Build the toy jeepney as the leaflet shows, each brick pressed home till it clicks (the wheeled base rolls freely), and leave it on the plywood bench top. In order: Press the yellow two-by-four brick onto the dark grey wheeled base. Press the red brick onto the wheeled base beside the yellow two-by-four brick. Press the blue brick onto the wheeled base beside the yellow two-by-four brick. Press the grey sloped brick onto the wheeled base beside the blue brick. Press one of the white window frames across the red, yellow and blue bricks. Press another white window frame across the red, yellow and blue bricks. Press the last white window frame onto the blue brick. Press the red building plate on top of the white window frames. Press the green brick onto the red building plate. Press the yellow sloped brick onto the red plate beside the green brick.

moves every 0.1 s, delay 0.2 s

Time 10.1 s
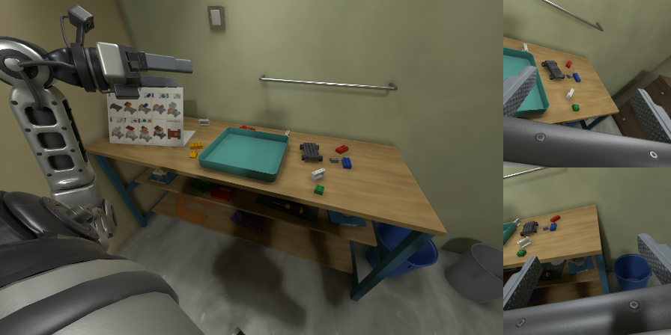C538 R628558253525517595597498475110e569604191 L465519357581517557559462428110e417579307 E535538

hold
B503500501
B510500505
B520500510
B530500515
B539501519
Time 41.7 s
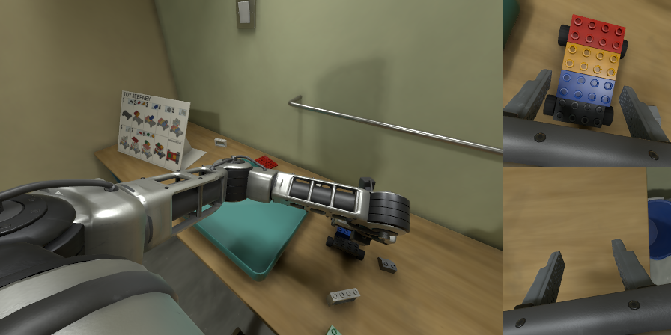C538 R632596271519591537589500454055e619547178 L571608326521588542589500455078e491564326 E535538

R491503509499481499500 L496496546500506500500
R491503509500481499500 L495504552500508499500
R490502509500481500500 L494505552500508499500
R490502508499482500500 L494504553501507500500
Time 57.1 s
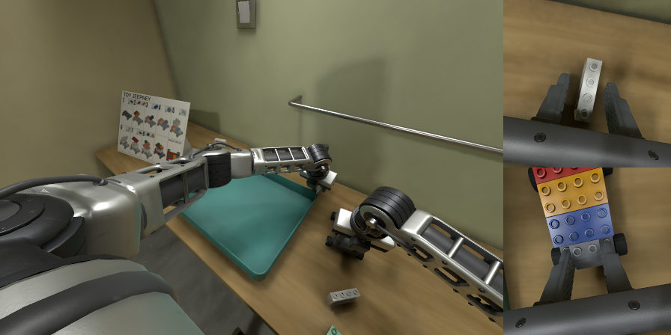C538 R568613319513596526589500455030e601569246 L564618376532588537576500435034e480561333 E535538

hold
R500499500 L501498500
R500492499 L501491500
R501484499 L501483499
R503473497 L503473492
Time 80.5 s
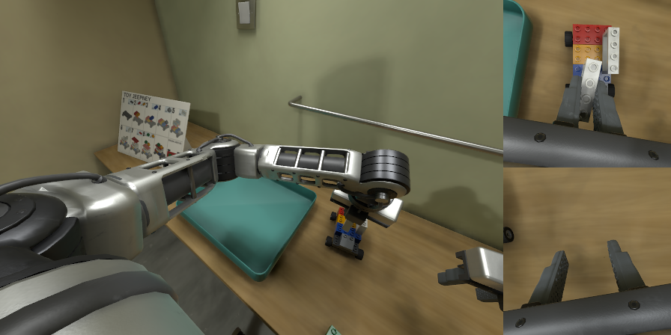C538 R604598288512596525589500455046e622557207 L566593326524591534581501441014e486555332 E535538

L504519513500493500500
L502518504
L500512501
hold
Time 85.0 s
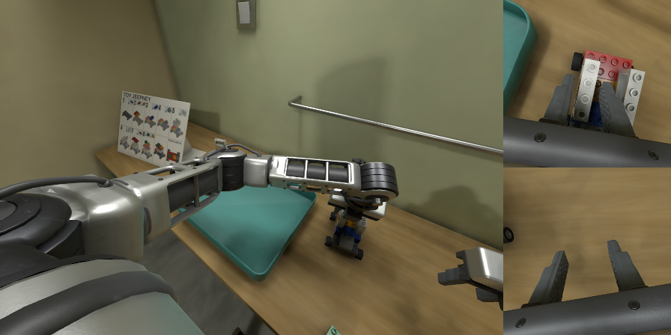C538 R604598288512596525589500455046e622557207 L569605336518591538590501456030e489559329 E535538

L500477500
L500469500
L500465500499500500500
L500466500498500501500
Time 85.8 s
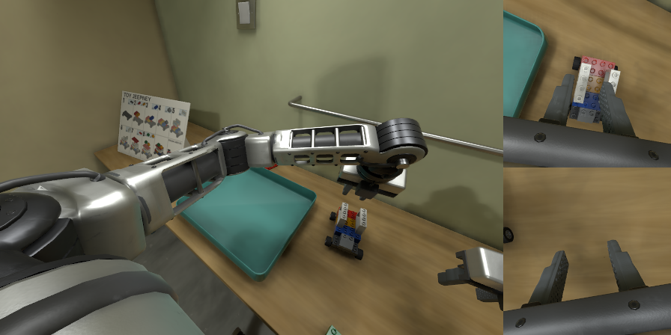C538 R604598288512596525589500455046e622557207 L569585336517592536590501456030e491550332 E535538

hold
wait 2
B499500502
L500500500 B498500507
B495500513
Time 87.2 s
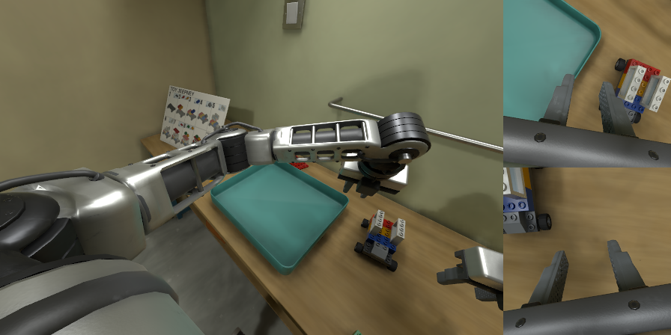C538 R604598288512596524589500455046e622557206 L569583336517592536590501456030e494549333 E535538

B476499568
B475498572
R500500501 L500500501 B474498575
B472498578
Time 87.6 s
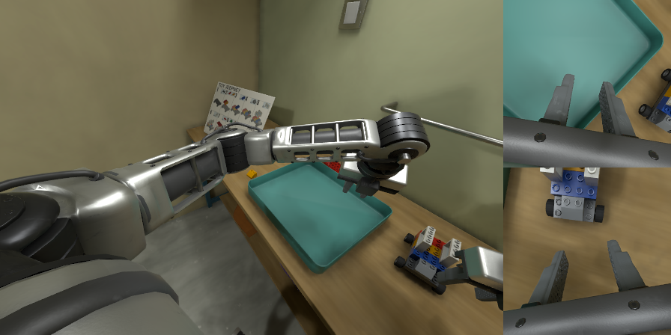C538 R604598288512596524589500455046e622557205 L569583336517592536590500456030e494549333 E535538

B471498581
B471498583
B471498583
L500500500 B470497583
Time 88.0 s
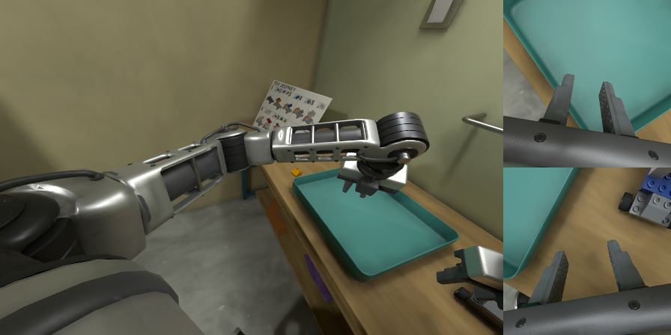C538 R604598288512596524589500455046e622557205 L569583336517592536590500456030e495549333 E535538

B470497583
B471498583
B472498582
B472498580
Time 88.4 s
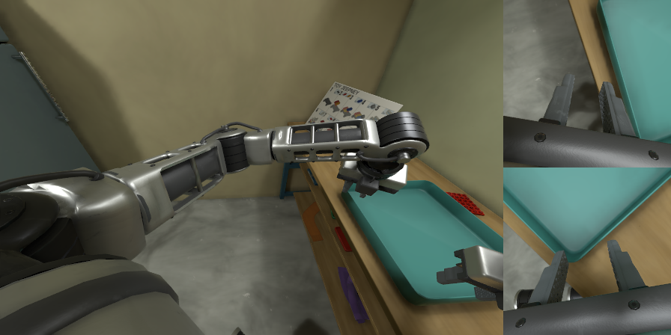C538 R604598288512596524589500455046e622557205 L569583337517592536590500456030e495549334 E535538

B472498577
B474498573
B475498569
B477499565
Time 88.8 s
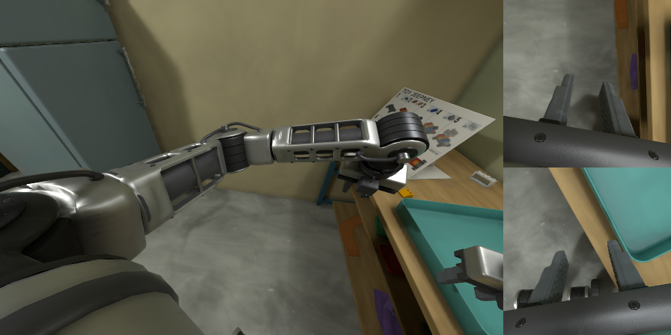C538 R604598288512596524589500455046e622557206 L569583336517592536590500456030e494549333 E535538

B479499561
B481499556
B482499550
R500500499 L501500499 B484499544
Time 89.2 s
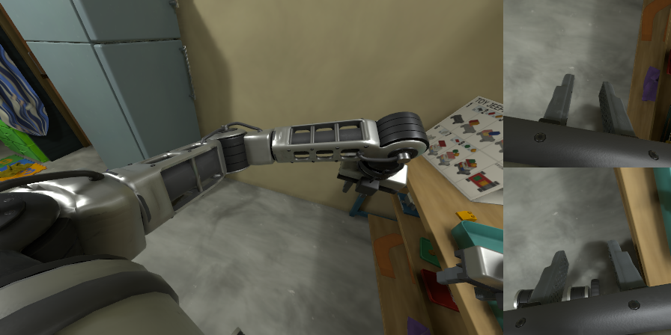C538 R604598288512596524589500455046e622557206 L569583336517592536590500456030e494549333 E535538

B486500538
B489500531
R501500500 B492500524
B494500517
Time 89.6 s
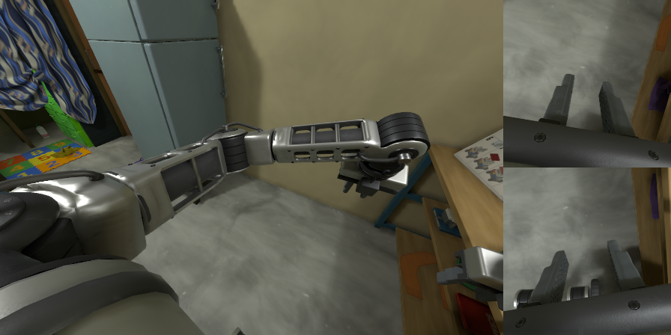C538 R604598288512596524589500455046e622557207 L569583336517592536590500456030e492549333 E535538

R501500499 L501500499 B496500510
hold
hold
hold
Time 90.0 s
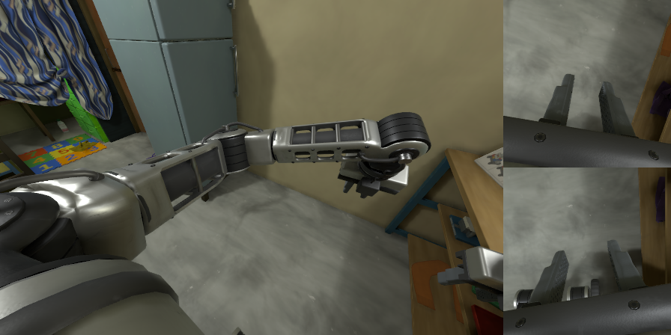C538 R604598288512596525589500455046e622557207 L569583336517592536590500456030e491549332 E535538

hold
hold
B503500500
B510500500
B520500500
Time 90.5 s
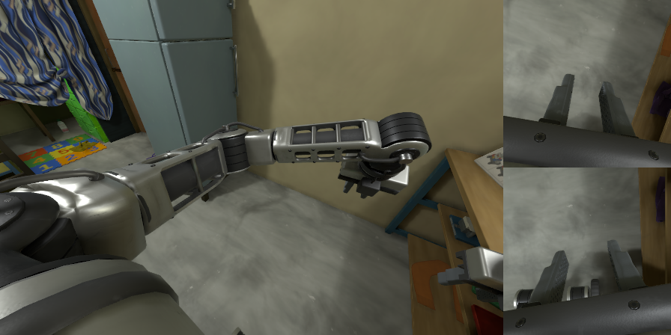C538 R604598288512596525589500455046e622557207 L569583336517592536590501456030e491549332 E535538

B530500500
B539500500
B546500500
B553500500
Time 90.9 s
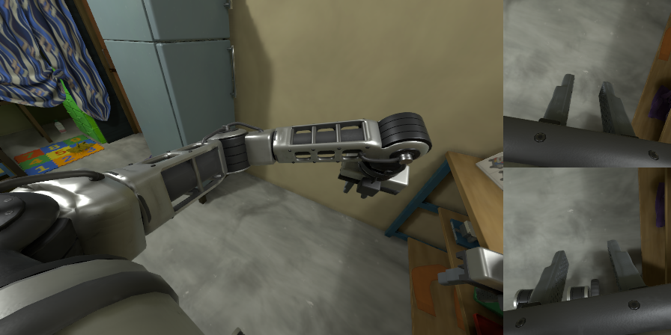C538 R604598288512596525589500455046e621557206 L569583336517592536590501456030e490549330 E535538

B558500499
B563500499
B566500500
B568500500
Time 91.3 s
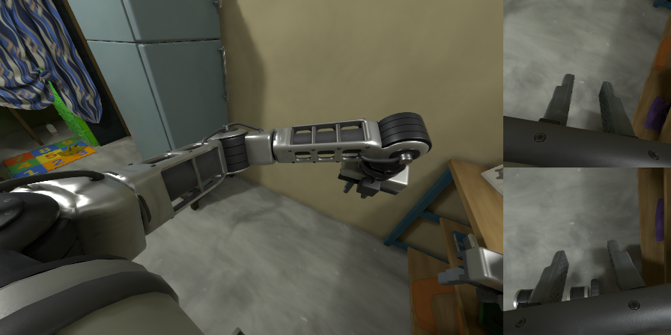C538 R604598288512596525589500455046e620557205 L569583336517592536590501456030e489549329 E535538

B568500500
B568500499
B566500499
B562500500
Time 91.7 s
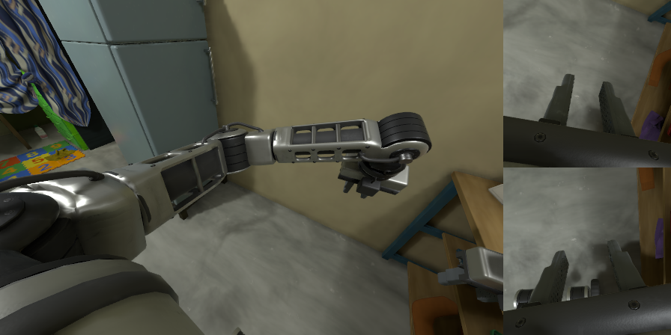C538 R604598288512596525589500455046e620557204 L569583336517592536590501456030e489549329 E535538

B557500500
B551500500
B545500500
B537500500
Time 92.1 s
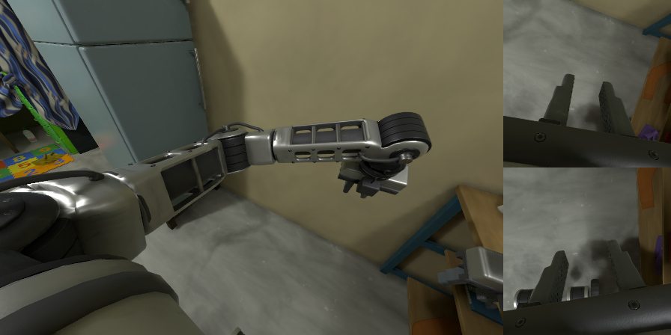C538 R604598288512596524589500455046e620557205 L569583336517592536590501456030e489549329 E535538

B528500500
B519500500
B509500500
B505500496
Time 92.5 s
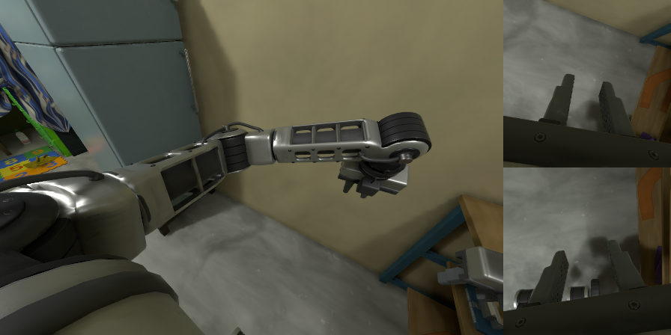C538 R604598288512596524589500455046e621557206 L569583336517592536590501456030e490549331 E535538

B511500488
B524499476
B537499465
R502501500 L502501501 B547498455
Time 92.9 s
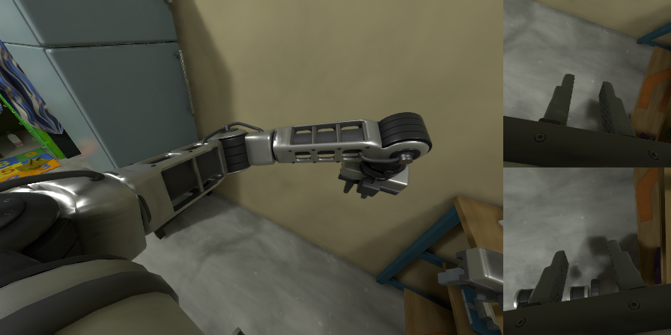C538 R604598288513596525589500455046e622557208 L569583336517592536590500456030e490549331 E535538

B555498448
B560497442
R500501500 L501501500 B563496438
B564496437
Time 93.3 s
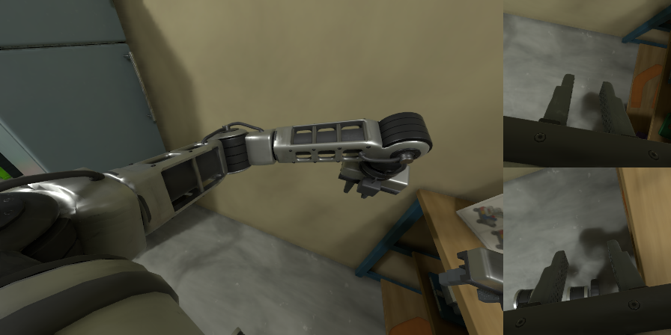C538 R604598287512596525589500455046e620557207 L569583336517592536590501456030e487549329 E535538

B563496438
B559497442
B553498448
B545498456
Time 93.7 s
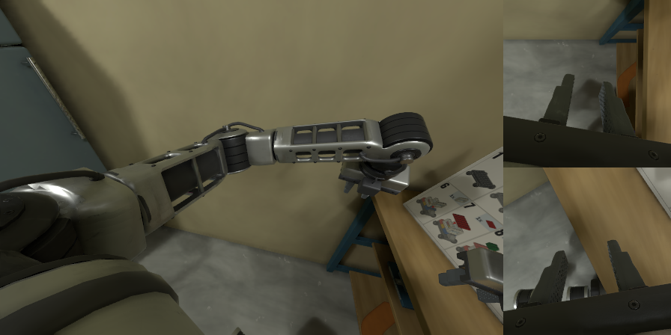C538 R604598287512596525589500455046e620557207 L569583336517592536590501456030e487549328 E535538

B536498465
B524499476
R499499500 B512500488
L498499500
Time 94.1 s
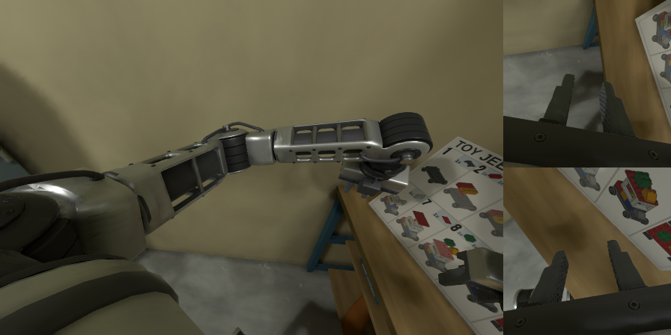C538 R604598287512596524589500455046e621557207 L569584336517592536590501456030e489549330 E535538

R499499500 L498499500
hold
hold
hold
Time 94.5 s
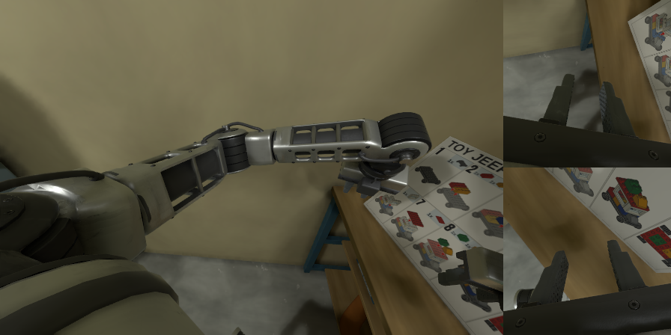C538 R604598288512596525589500455046e622557207 L569583336517592536590501456030e491549332 E535538

E492499
E473497
E444494
E412490
E384486
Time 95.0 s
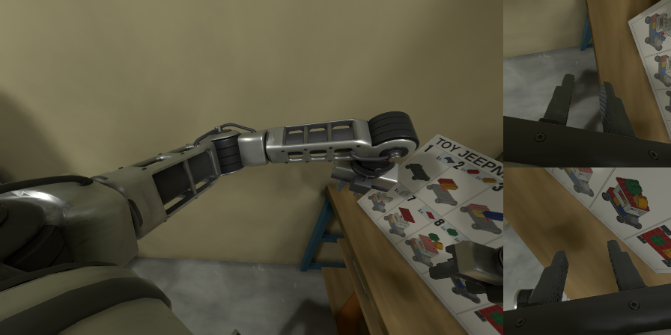C538 R601598294511596525592500461046e623557214 L562583340515592537592501462030e485549331 E531538

E362484
E348482
E343482
E347482
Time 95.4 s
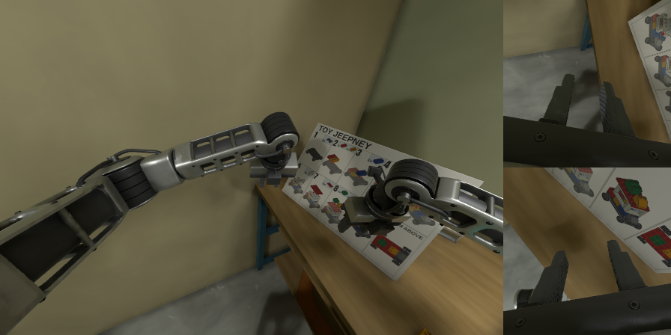C534 R560599332497596527600500510046e617558274 L504584354495592539599501511030e440550309 E503534

E361484
E383486
E412490
E445494
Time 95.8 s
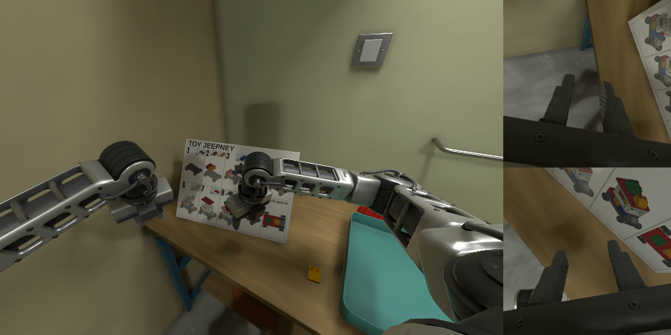C530 R488600345481596520573500568046e569560334 L430586329472592528572501569030e407552255 E465530

hold
hold
hold
hold
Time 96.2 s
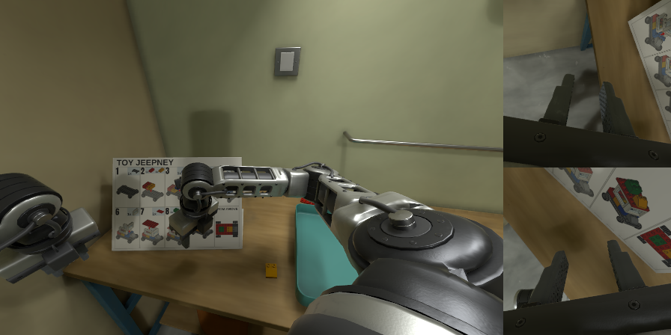C529 R461601338477596515554500584046e543560346 L409586308466592521553501584030e404552230 E451529

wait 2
R508499500500501500540
R519497500500503500540
R532494500500505500530
R542493499500506500500
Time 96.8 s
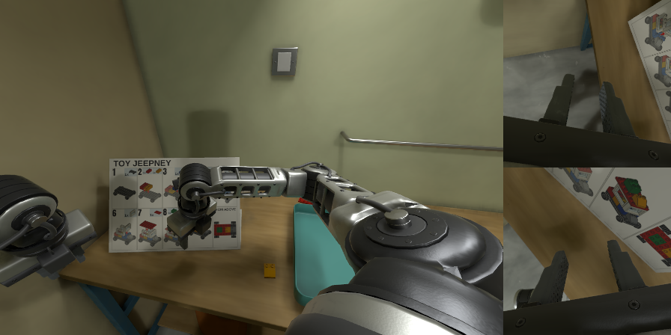C529 R462601337477596515554500584057e543560347 L408586307466592521553501585030e405552230 E451528

R548492499500508500500
R550491500500508500500
R551491500500508500500
R552491500500508500500
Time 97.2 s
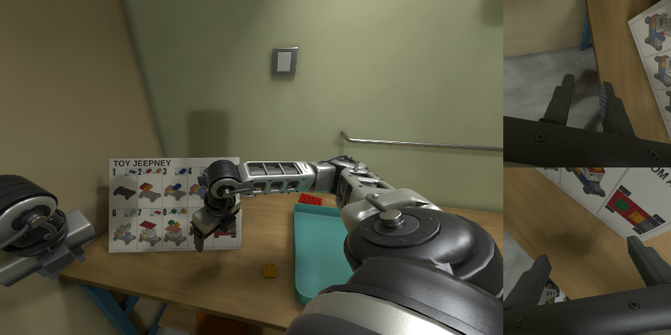C529 R479598338478596517562500578087e560553345 L408586307466592521553501585030e404552230 E451528

R552491502500508500500
R550491508500509499500
R543492521500510499500
R534494534500511500500e521473472
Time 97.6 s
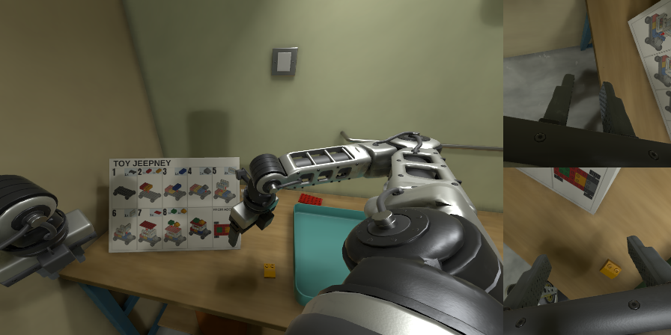C529 R501594338480596520571500570087e583534335 L408586307466592521553501585030e404552230 E451528

R522497545500511500500
R510499551500510500500
R502500552500508500500
R500500553500508500500
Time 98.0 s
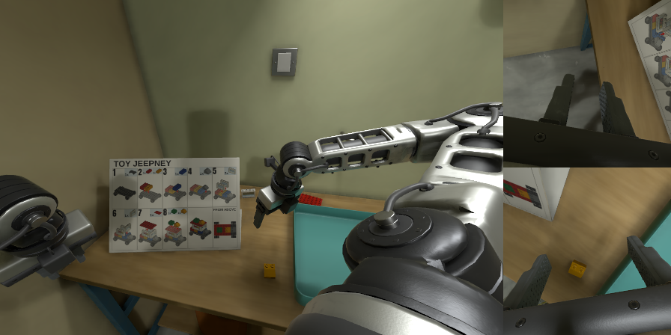C528 R516591352483596523581500558087e593522324 L408586308466592521553501585030e404552230 E451528

R500500553500508499500
R499500553501508499500
R499500552501508500500
R499499552501508500500
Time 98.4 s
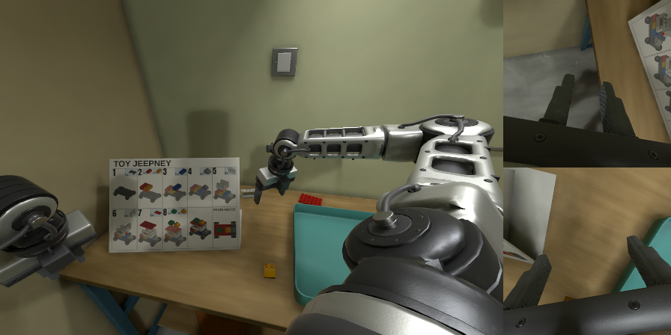C529 R516591375486596524588500548087e588529331 L408586307466592521553501585030e404552230 E451528

R499499553501508500500
R499500554501509500500
R497502553501510500500
R492507548501511500500
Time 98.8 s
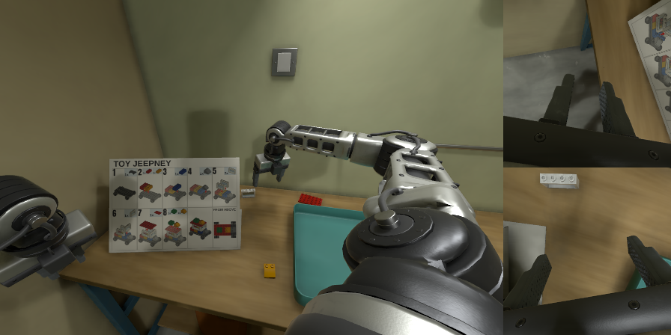C529 R515591398489596526593500537087e578539339 L408586307466592521553501585030e404552230 E451528

R480517535501510499500
R470526521502509499500
R465531508502508499500
R466530500502507500500
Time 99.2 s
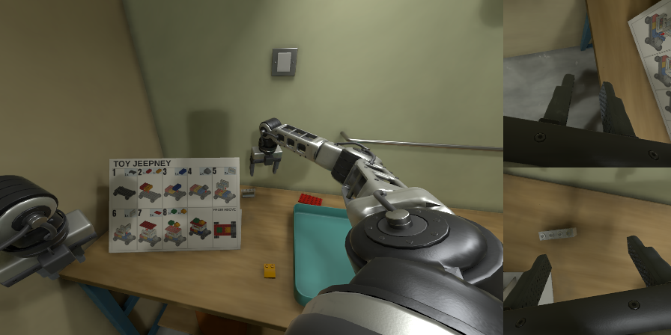C529 R511595417493596527597501522087e559549346 L408586307466592521553501585030e404552230 E451528

R477526498501505500500
R489519499
R496510499
hold
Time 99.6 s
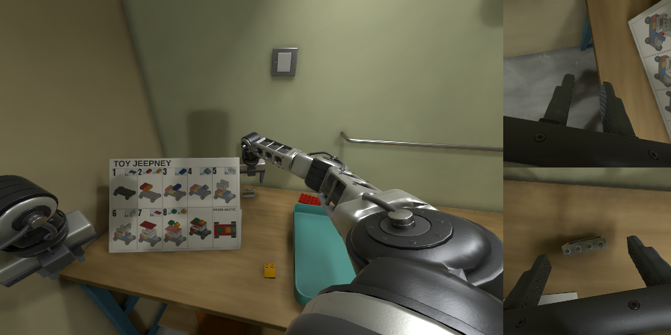C529 R498608419496596529599500512087e547555348 L408586307466592521553501585030e405552230 E451528

R500500500
hold
R500501500
R499506499
R499513499500499500500
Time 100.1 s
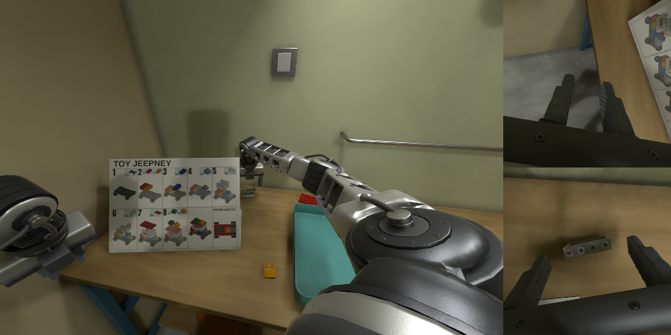C529 R497610418496596529599500512087e546556347 L408586307466592521553501585030e405552230 E451528

R499517499
R499517499
R500515500
R501514500
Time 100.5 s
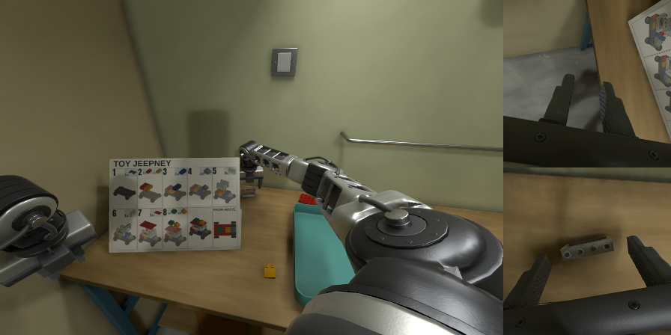C529 R497615418496596529599500513087e545558347 L408586307466592521553501585030e405552230 E451528

R500508500
hold
hold
R500500500500500500460
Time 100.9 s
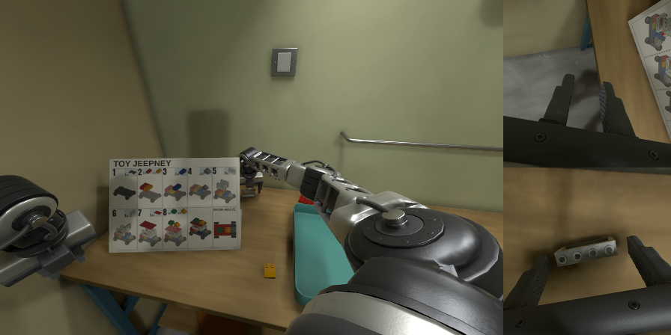C529 R497621418496596529599500513087e544560346 L408586307466592521553501585030e405552230 E451528

R500500500500500500460
R500500500500500500460
R500500500500500500490
R500495500500500500490 L500496500
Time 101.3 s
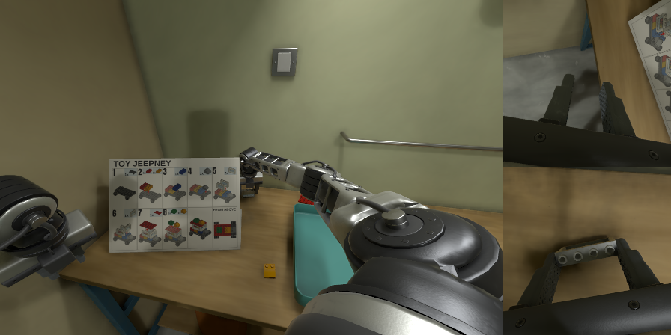C529 R497621418496596529599500513062e544560346 L408586307466592521553501585030e405552230 E451528

R500487500500500500490 L500488500
R502478498500499500500 L500476500
R507469494500498500500 L500464500e498477504
R514466486501496500500 L501456500e496462502
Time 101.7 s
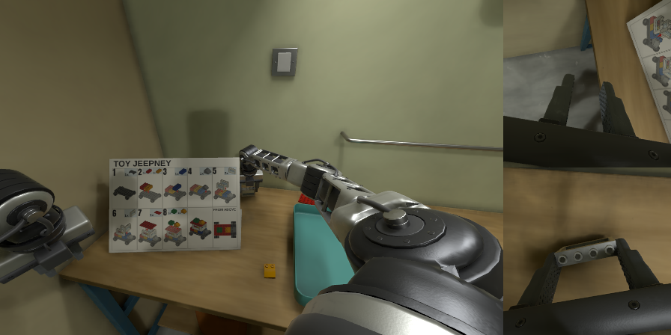C529 R497617418496596529599500513062e545559347 L408583307466592521553501585030e404551230 E451528

R522468477501493501500 L501452500
R528471472501491501500 L500451500e501450501
R529471470501490501500 L500454500e502446496
R528471470501490500500 L499460499e504459497
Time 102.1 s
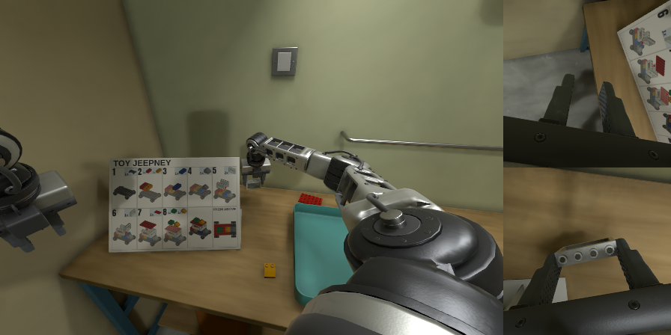C529 R503604412494595531598500519062e558553346 L408566307466592521553501585030e404537232 E451528

R528471470501491500500 L500472500e505474499
R529471470501491501500 L500484501e504483499
R529471470501490501500 L500494500
R524472467501489501500e531463467
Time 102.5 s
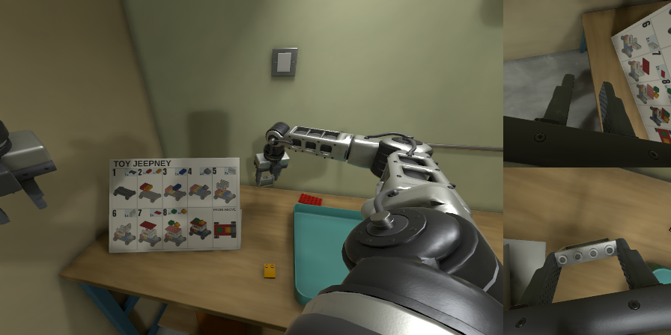C529 R517590398488594532594500535062e579539338 L408549308466592521553501585030e405519231 E451528

R516474462501487501500e527469465
R501481460502487501500 L500500500
R483491460501487501500
R468500464501488501500
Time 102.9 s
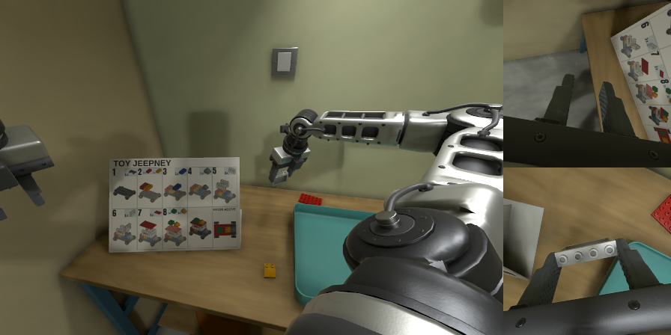C529 R526578383482593532586500550062e593522325 L408548307466592521553501585030e406517230 E451529

R460506469501490502500
R457509471501490502500
R457510472501490501500
R458510473501491501500
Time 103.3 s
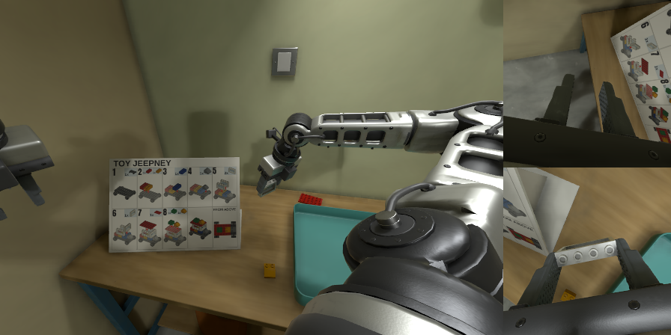C529 R514578369476592530578500563062e593521323 L408548307466592521553501585030e406517230 E451528

R460509474501492502500
R466507479501493502500
R476505485501494501500
R486503490
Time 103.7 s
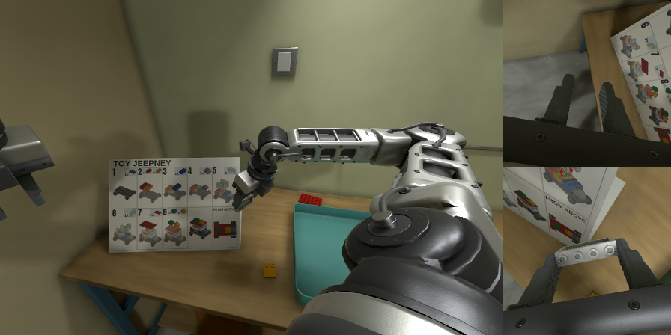C529 R494583355469591528568500574062e585532334 L408548307466592521553501585030e406517230 E451528

R494501496
hold
hold
hold
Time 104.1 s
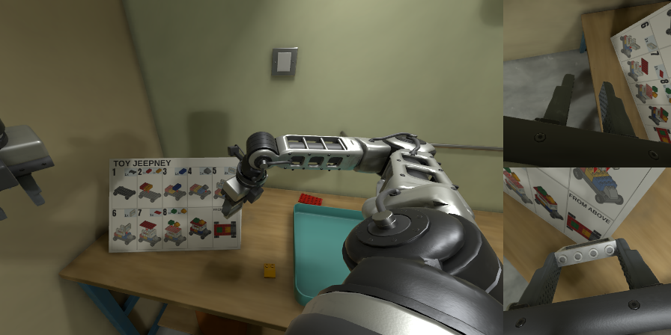C529 R489584352468591527565500576062e579538338 L408548307466592521553501585030e406517230 E451528

B500500498
B501500490
B504500478
R501500500 L501500501 B506500466
B508500455
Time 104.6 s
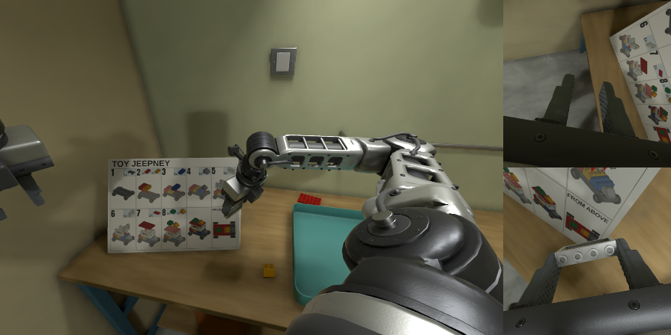C528 R489584352468591527565500576062e579538338 L408548307466592521553500585030e406517230 E451528

R501500500 B509499446
B511499439
L501500501 B512499432
B513499427
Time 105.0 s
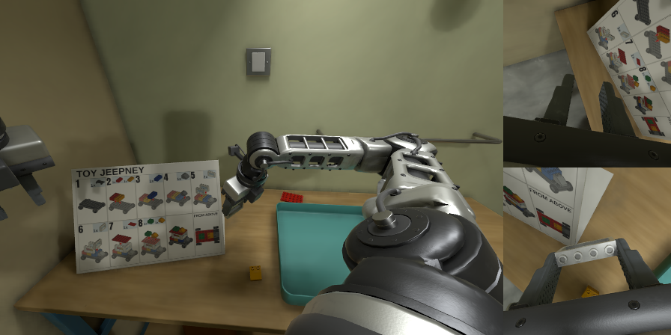C528 R489584352468591527565500576062e579538338 L409548308466592521553500585030e406517231 E451528

R501500500 B513499424
B513499423
L500500500 B513499423
B513499425
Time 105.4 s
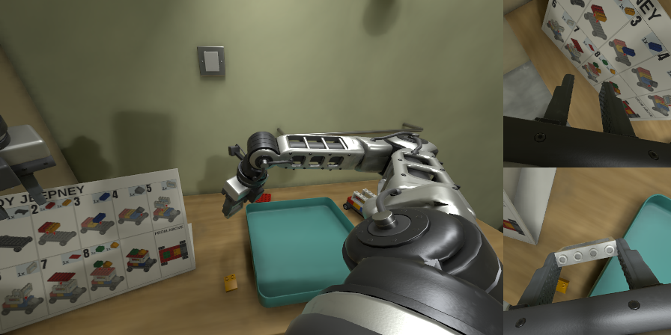C529 R490584352468591527565500576062e579538338 L409548308466592520553501585030e406517231 E451528

B513500429
B511500435
B510499443
R500500500 B508499451
